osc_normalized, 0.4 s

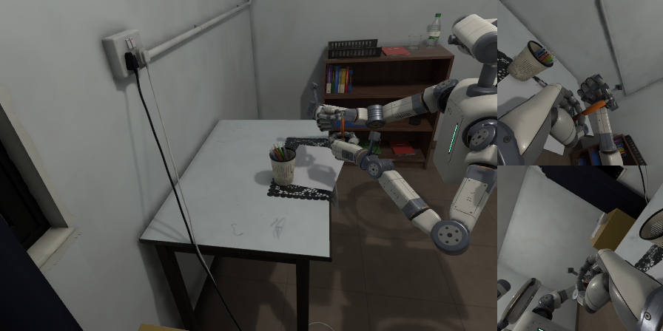R 427 -30 979, -82 53 20, 54 84 1, 0, tips 17 36 106, 20 50 108, 6 45 64, -10 42 57, -22 41 52. L 427 -38 909, 1 -100 7, -100 -1 7, 0, tips 19 -35 107, 19 -54 108, 6 -45 63, -10 -43 56, -22 -42 51. Camera 499 1003 1439, 22 -82 -53, -97 -21 -9

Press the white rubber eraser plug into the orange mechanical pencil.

[-0.001, -0.005, 0.009, 0.000, 0.000, 0.000, 1.00, 0.000, 0.000, 0.000, 0.000, 0.000, 0.000, 0.000, 0.000, 0.000, 0.000, 0.000, 0.000, 0.000, 0.000, 0.000, 0.000, 0.000, 0.000, 0.000, 0.000, 0.000, 0.99, -0.007, -0.006, -0.006, 0.000, 0.000, 0.000, 0.000, 0.000, 0.000, 0.000, 0.000, 0.000, 0.000, 0.000, 0.000]
